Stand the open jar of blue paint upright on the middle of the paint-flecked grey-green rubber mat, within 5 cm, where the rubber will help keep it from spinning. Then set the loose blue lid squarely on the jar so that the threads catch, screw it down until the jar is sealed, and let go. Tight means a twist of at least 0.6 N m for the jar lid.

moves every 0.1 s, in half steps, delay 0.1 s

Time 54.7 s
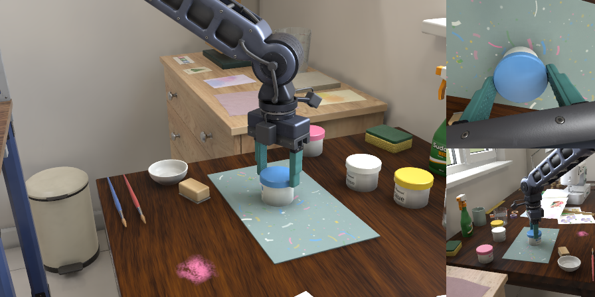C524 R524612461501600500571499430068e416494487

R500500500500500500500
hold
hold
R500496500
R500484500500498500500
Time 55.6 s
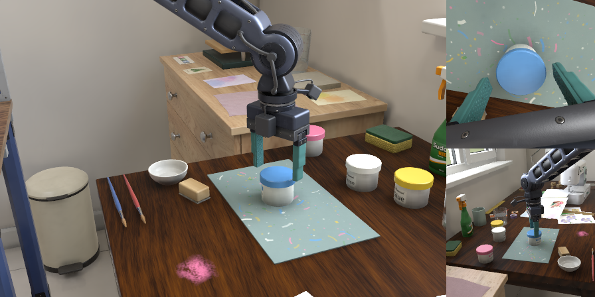C524 R523606461502600500572499430084e414492487

R462406497502500470522
R456414497503500464500
R454424497503500462504
R462442495503500468500
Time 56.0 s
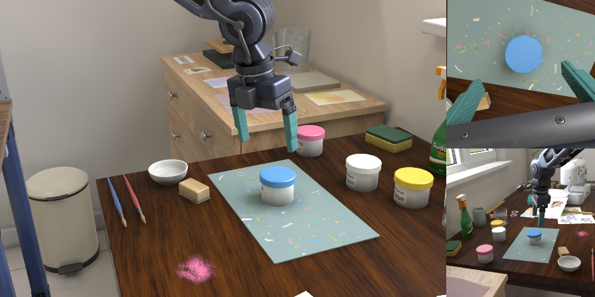C524 R518592461518598501571488430110e404475487

R472458498502500476500
R484476500
hold
hold
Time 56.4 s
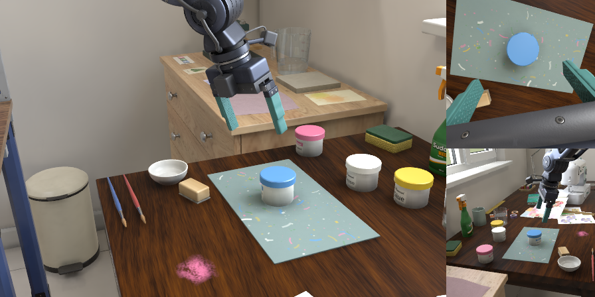C524 R514585460530595502569480430110e394462485

hold
R500498500
hold
hold
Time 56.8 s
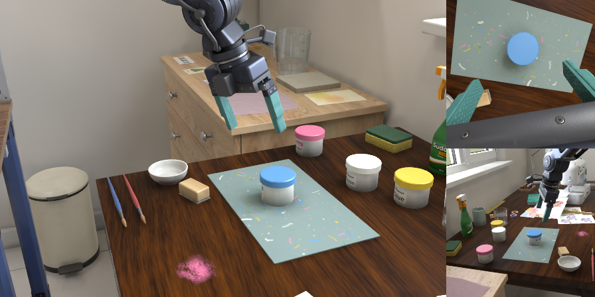C524 R513585460530595502569480430110e393461485

hold
hold
hold
hold
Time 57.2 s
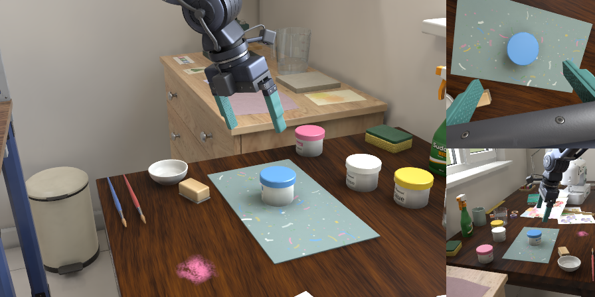C524 R513585460530595502569480430110e393461485

done
